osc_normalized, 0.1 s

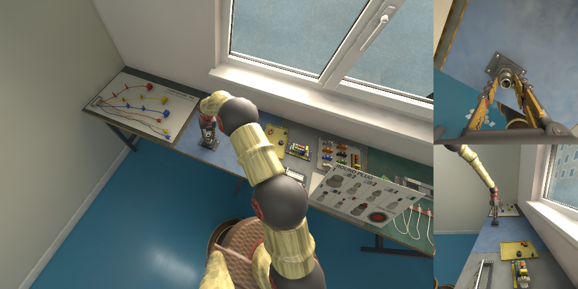R 526 501 98, -1 0 -100, 59 -81 0, 39. Camera 38 226 1050, 42 19 -89, 41 -91 0

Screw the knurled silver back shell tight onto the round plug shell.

[0.002, 0.001, -0.021, 0.000, 0.000, 0.000, 0.56]
